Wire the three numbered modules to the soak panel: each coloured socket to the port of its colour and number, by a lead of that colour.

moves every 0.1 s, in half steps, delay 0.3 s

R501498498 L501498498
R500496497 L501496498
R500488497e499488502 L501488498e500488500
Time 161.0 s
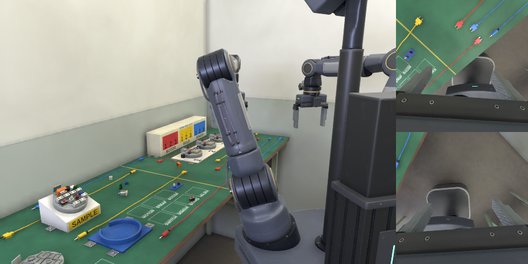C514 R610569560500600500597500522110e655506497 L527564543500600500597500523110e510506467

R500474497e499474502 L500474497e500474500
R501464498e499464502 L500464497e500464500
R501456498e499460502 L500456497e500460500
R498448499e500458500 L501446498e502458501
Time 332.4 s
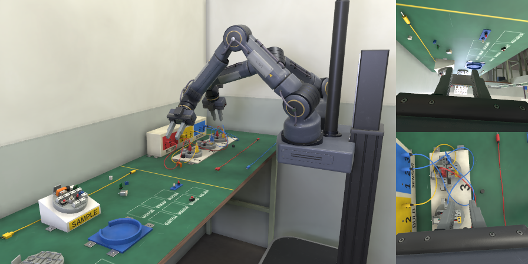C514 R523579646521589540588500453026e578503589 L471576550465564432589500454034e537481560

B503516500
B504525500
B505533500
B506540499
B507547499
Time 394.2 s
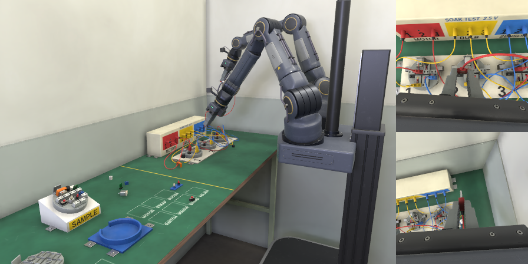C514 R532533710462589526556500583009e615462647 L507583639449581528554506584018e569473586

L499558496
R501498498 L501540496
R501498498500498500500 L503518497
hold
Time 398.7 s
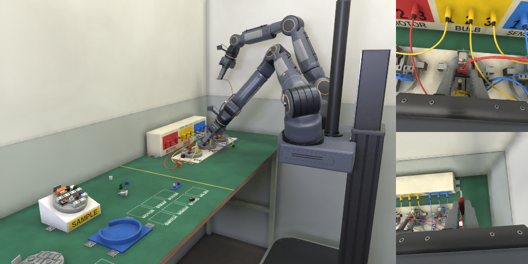C514 R529531711460589522549500587009e613464651 L506605642445577532550500587030e589500614

R445554403495500503500 L537444451497498495500e508426444
R445554401495500503500 L515454430493500487500
R444552405495500503500 L491466409491500482500
R448548412497500503500 L474478403489500480500
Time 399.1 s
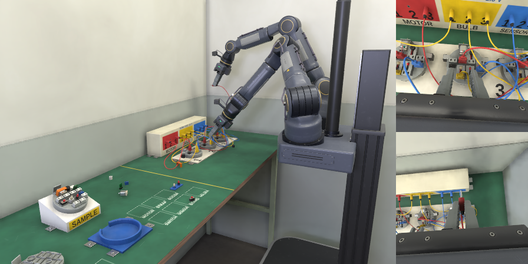C514 R519541695459589520549503587009e608465645 L515594636445577531549500587030e596489607

R456542421497500503500 L469482407489500480500
R460540426497500503500 L465480408489500480500e361466328
R457542424495500503500 L464478402489500480500e397486337
R454544419495500503500 L464478396488500478500e434498360
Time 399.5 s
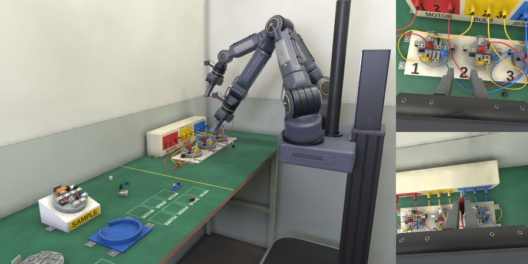C514 R508552677457589517549507587009e598469637 L515587621453584527549500587030e578470585

R450548412495500503500 L462476386485500475500e455504377
R447552409495500503500 L461478382485500473500e471510398
R446554405495500503500 L459478383485500475500
R443554403495500503500 L463480390485502475500
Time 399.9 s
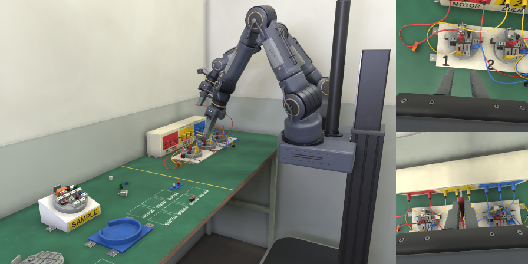C514 R497563658455588514549511587009e590474629 L506582598468593518549500587030e556465551

R444554407495500503500 L473482414489502480500
R447556410495498503500 L483488443493500487500
R457556431495498503500 L493494473
R466560449495500503500 L500496492498500499500
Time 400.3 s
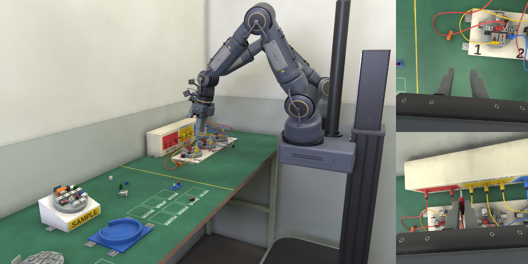C514 R484574637454588511549515586009e580485618 L498578573486599508549500587030e552467532

R475562476 L502498499
R484560496499500502500
R493546504
R497528503e489526499
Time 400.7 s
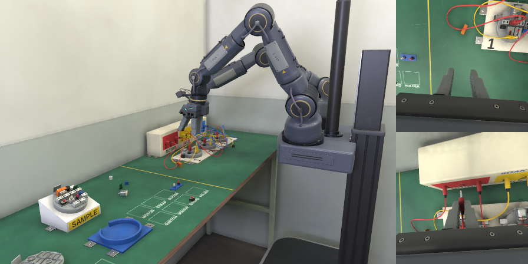C514 R475586622452588508548519586009e572499611 L495576565492600505549500587030e551468530

R501514502e493516498
Re498506499
hold
hold
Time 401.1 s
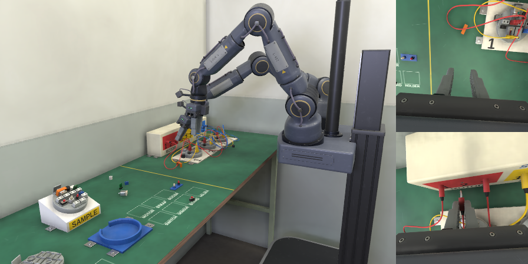C514 R471598620451587507548520585009e568507611 L495576565492600504549500587030e551468530

R502498501
hold
R503498503 L502498501
R503498505 L503498503
L503498505
hold
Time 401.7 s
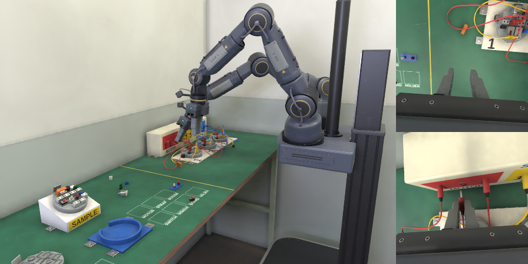C514 R471599621451587507548520586009e567508611 L495576565492600504549500587030e551468530

hold
R502496501
R499496504498500501500
R493496506
R489496507
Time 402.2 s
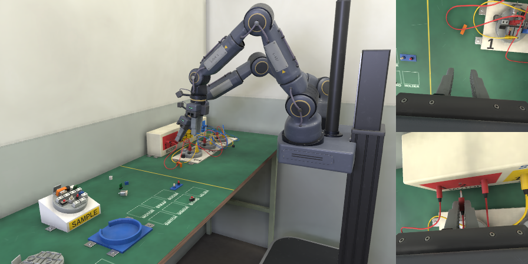C514 R471599621451587507548520585009e567508611 L495576566492600504549500587030e551468530

R488498509
R485496512
R485496512
R483496513
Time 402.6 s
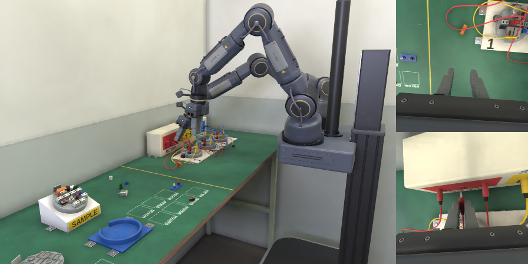C514 R470599622451587506548521585009e567509613 L495576566492600504549500587030e551468530

R477496514
R477496514
R475494517
R481494513
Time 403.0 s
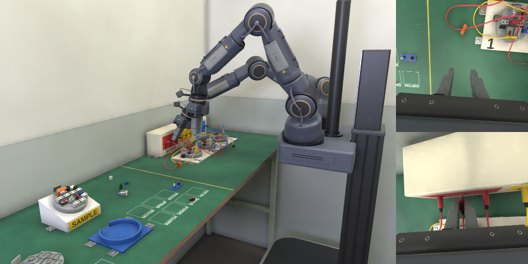C514 R467599624452588506548521585009e565513615 L495576565492600504549500587030e551468530

R485496512
R493496506
R502498501
R506498498
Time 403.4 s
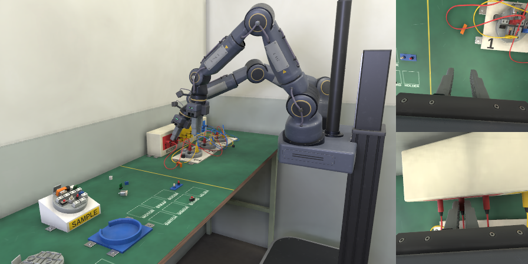C514 R465599625454589505548520585009e564516617 L495576565492600504549500587030e551468530

hold
R504498501501500502500
L504496499
hold
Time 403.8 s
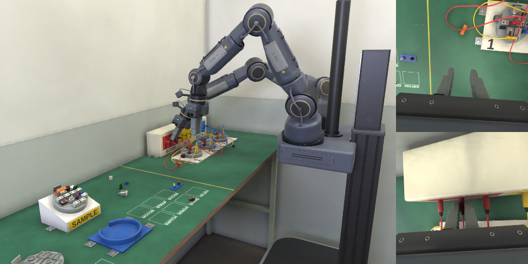C514 R465599625452587506548521585009e564513615 L495576566493600504549500587030e550468530

R504498499500500500513
hold
L502498501
hold
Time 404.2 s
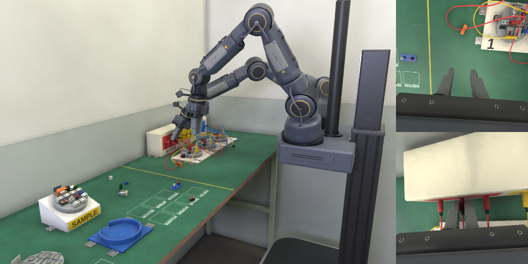C514 R465599625451587506548521585009e565513615 L495576565492600504549500587030e551468530

hold
hold
R502496501
R506486500
R514472498
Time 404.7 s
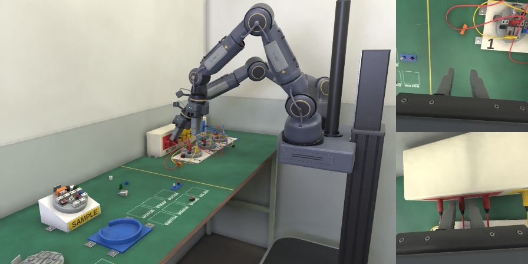C514 R466599624451587506548521585022e565513615 L495576565492600504549500587030e551468530

R524454496
R532442498500500500538
R549440506499500498500
R565450520499500496500
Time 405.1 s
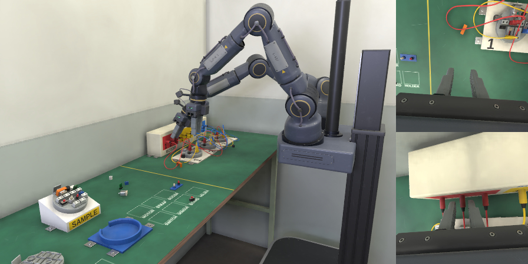C514 R467595624451587506548521585022e566510615 L495576565492600504549500587030e551468530

R582466536501500496500
R596480549502500493500
R606484555502500491500
R610486558500500492500
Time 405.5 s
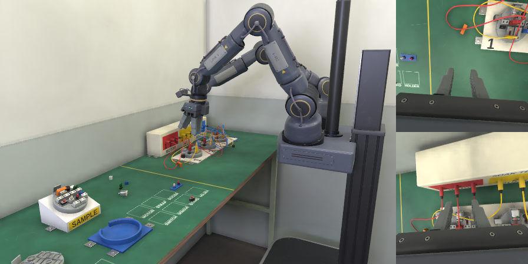C514 R479583627452588506548521585042e573495615 L495576565492600504549500587030e551468530

R610486558500498492500
R608486558502498491500
R608486558502500491500
R607488559500500492500
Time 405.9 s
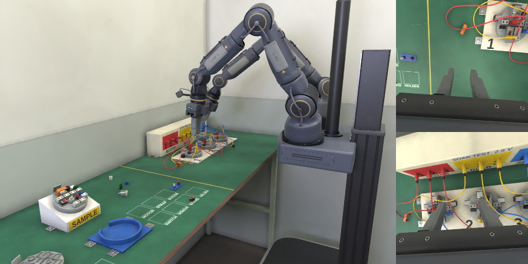C514 R501580638457590506549517586060e585479622 L495576565492600504549500587030e551468530

R609488560500500492500e562464537
R609488560502500491500e564466533
R610486558502500491500e567470536
R608486558502500491500
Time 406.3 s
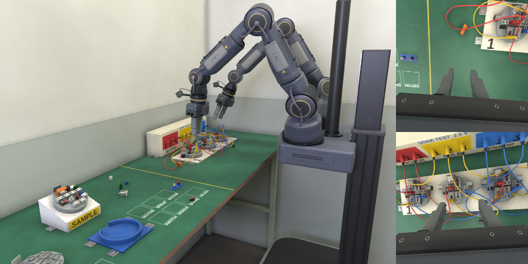C514 R524577651462592506549514586060e598468632 L495576565492600504549500587030e551468530

R602488556500500492500
R592488550500500492500
R573490541500500494500
R548494525501500496500
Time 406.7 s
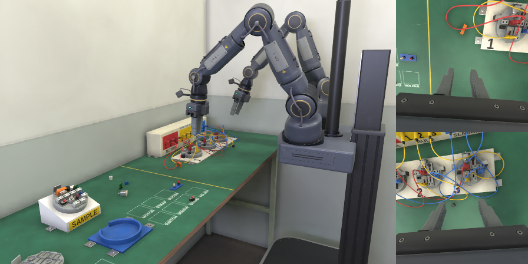C514 R545575662466594507549511586060e614461640 L495576566492600504549500587030e551468530

R524498514
hold
hold
R502498499
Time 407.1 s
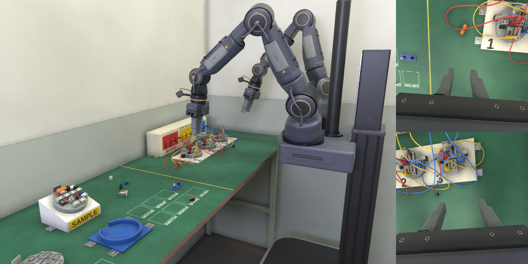C514 R561573671470595507549509587060e626459645 L495576566492600504549500587030e551468530

hold
hold
hold
hold
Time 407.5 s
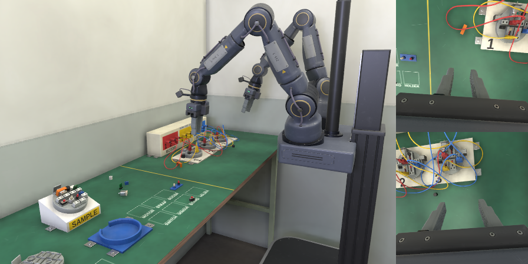C514 R561573671471595507549509587060e626459645 L495576566492600504549500587030e551468530

hold
hold
hold
hold
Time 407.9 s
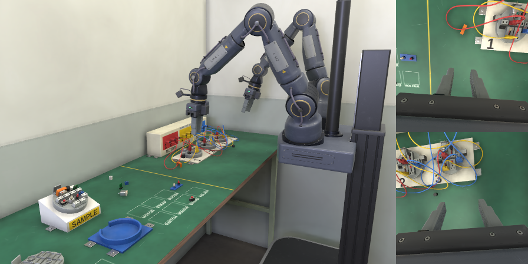C514 R561573671471595507549509587060e626459645 L495576566492600504549500587030e551468530

hold
hold
hold
hold
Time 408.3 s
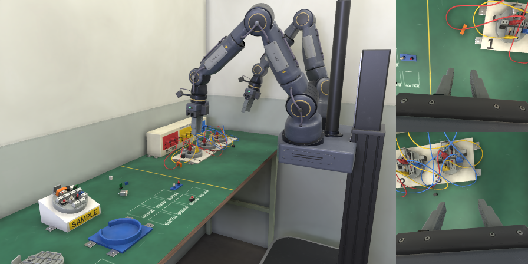C514 R561573671471595507549509587060e626459645 L495576566492600504549500587030e551468530

done
